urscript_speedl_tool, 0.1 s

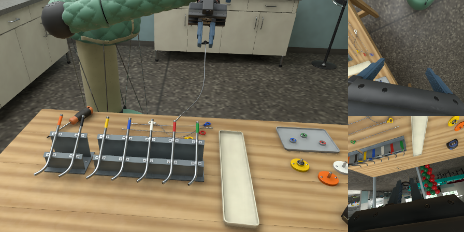R 96 236 763, -8 64 -76, 99 1 -10, 21. L 192 184 1137, 0 100 0, 62 0 79, 110. Camera 568, 1 54 84, 100 -2 0

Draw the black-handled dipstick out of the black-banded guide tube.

speedl(in_tool([0.023, 0.164, 0.102, 0.00, 0.00, 0.00]), a=5) # right
rq_move(254) # right
speedl(in_tool([0.000, 0.000, 0.000, 0.00, 0.00, 0.00]), a=5) # left
rq_move(0) # left
